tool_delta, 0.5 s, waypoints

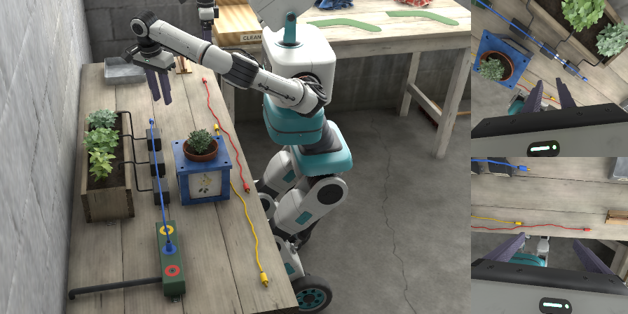R -100 837 1818, 0 100 0, -12 0 99, 128. L -222 834 1453, 11 99 11, -83 3 56, 35. Base. Camera 1084, 0 59 81, 100 -1 0

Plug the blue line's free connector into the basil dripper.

R500500500500500500500 L428632594486494432500
